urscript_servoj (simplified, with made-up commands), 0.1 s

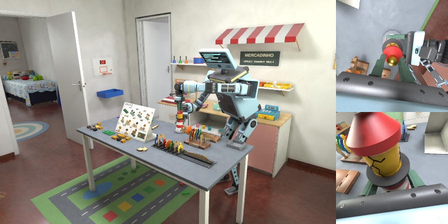R joints 50 21 -39 100 -135 41 -13, 566 -18 95, 57 70 -43, 78 -63 -1, 63. L joints 123 2 -98 65 -81 86 8, 561 -24 223, 0 1 -100, -81 -58 -1, 34. Torso joints 416. Base. Camera 1330 1766 785, -33 -90 -29, -94 35 -3
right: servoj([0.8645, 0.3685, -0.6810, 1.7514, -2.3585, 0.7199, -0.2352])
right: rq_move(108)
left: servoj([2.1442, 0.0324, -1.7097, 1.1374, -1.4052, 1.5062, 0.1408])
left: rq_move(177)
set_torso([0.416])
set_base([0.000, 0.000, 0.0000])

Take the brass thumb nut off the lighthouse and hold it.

right: rq_move(127)
left: servoj([2.1301, 0.0364, -1.6855, 1.1415, -1.4296, 1.5183, -0.3347])
